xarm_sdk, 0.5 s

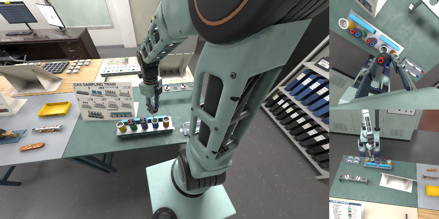R 385 64 275, -1 0 -100, 65 -76 -1, 44. Base. Head -16 52. Camera -8 114 754, 59 -17 -79, -28 -96 0
arm.set_servo_cartesian([384.6, 64.2, 274.7, -179.5, 0.5, 40.8])
arm.set_gripper_position(273)
base.move(0.0, 0.0, 0.0)
head.move(-16.0, 51.9)

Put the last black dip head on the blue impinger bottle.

arm.set_servo_cartesian([384.6, 67.4, 196.4, -179.6, 0.4, 40.8])
arm.set_gripper_position(182)
base.move(0.1, 0.2, 0.0)
